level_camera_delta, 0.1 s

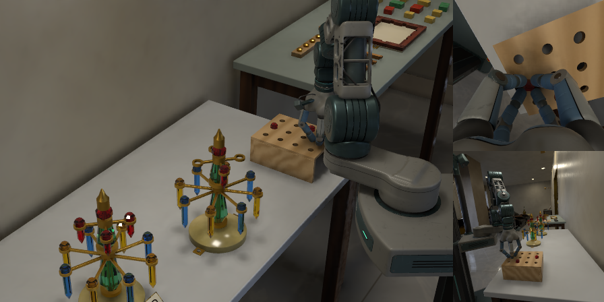R 289 1037 1741, 0 100 0, 14 0 99, 17, tips 0 -17 157, 18 0 157, 0 19 157, -18 0 157. Base. Camera 1142, 1 53 85, 100 -2 0

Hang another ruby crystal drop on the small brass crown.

R500471500500500500485t500507497i491500496m500491496r508500496 B500500500
